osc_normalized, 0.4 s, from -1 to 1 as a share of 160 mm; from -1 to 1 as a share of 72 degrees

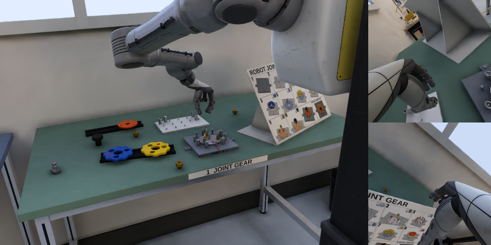R 560 -359 353, 0 0 -100, 100 0 0, 104, tips 9 -10 133, 25 112 135, 7 113 135, -11 113 131. L 659 72 79, -1 1 -100, -18 98 1, 23, tips 15 -31 134, 26 -70 135, 6 -71 135, -11 -44 71. Base. Camera -458 552 514, 88 -30 -37, -35 -94 -5

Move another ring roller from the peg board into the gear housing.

[0.000, 0.000, 0.000, 0.000, 0.000, 0.000, -1.00, 0.000, 0.000, 0.000, 0.000, 0.000, 0.000, 0.000, 0.000, 0.000, 0.000, 0.000, 0.000, 0.612, 0.020, -0.019, -0.002, 0.000, 0.455, 0.55, 0.000, 0.000, 0.000, 0.000, 0.000, 0.000, 0.000, 0.000, 0.000, 0.000, 0.000, 0.000, 0.000, 0.000, 0.000]
